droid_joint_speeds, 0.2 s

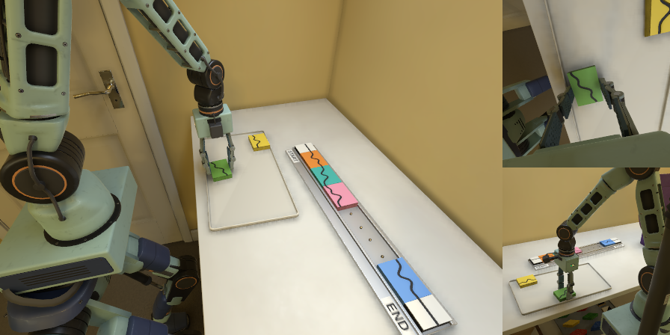R joints -8 18 25 129 -13 35 -52, 339 188 34, 0 0 -100, 100 9 0, 57. Torso joints 332. Base. Camera 324 -435 526, 14 76 -64, 98 -21 -4

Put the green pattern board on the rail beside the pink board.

[0.04, -0.08, 0.04, -0.01, 0.06, 0.08, -0.05, 0.66, 0.000, 0.000, 0.000, 0.00]
